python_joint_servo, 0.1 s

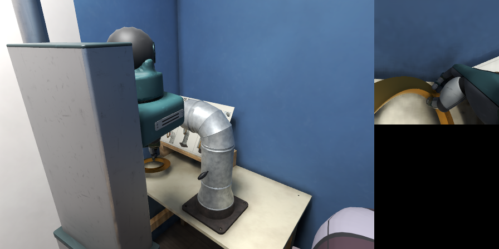R joints -38 104 57 -23 0, 527 385 37, 7 5 -100, 78 62 9, 22, tips 15 27 124, 20 62 125, 4 65 125. Torso joints 869. Base. Camera -330 -401 707, 78 50 -37, 53 -85 -2
arm.servo_j([-0.664, 1.807, 1.000, -0.402, -0.004])
arm.gripper.move(0.022)
arm.move_thumb(0.015, 0.027, 0.124)
arm.move_index(0.020, 0.062, 0.125)
arm.move_middle(0.004, 0.065, 0.125)
torso.move(0.869)
base.move(0.000, 0.000, 0.000)

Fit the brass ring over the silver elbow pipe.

arm.servo_j([-0.664, 1.755, 1.065, -0.411, -0.004])
arm.gripper.move(0.007)
arm.move_thumb(0.017, 0.049, 0.117)
arm.move_index(0.020, 0.049, 0.120)
arm.move_middle(0.004, 0.056, 0.122)
